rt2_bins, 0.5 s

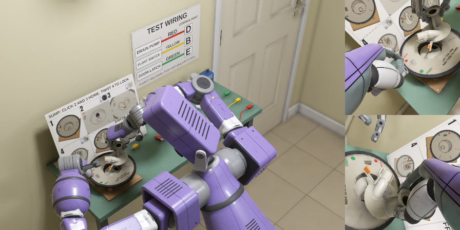R 494 98 135, 14 -15 -98, 72 70 0, 21, tips 14 27 124, 21 63 125, 4 64 126, -13 58 122. L 429 287 124, -14 -13 -98, -90 43 7, 0, tips 32 -78 94, 29 -110 121, 5 -40 64, -10 -37 58. Base. Camera -588 796 1337, 57 -52 -63, -68 -73 -1

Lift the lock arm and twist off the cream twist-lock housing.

0 137 37 127 129 128 133 239 129 130 127 128 127 128 128 128 128 128 128 128 128 128 128 128 128 128 255 128 128 128 128 128 128 128 128 128 128 128 128 128 128 128
